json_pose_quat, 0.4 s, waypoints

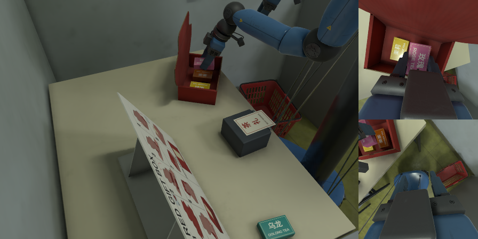R 289 -201 1007, 34 0 -94, 0 -100 0, 61. L 475 -18 899, 40 2 -92, 11 -99 2, 51. Base. Camera 378 922 1537, 14 -68 -72, -98 -21 0
{"right": {"position": [0.289, -0.201, 1.007], "rotation": [0.002, -0.985, 0.001, -0.173], "gripper": 0.061}, "left": {"position": [0.475, -0.018, 0.899], "rotation": [0.001, -0.978, -0.055, -0.203], "gripper": 0.051}, "base": [0.000, 0.000, 0.000]}

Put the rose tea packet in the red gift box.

{"right": {"position": [0.290, -0.200, 1.008]}, "left": {"position": [0.479, -0.039, 0.894], "rotation": [0.002, -0.977, -0.009, -0.214], "gripper": 0.049}}
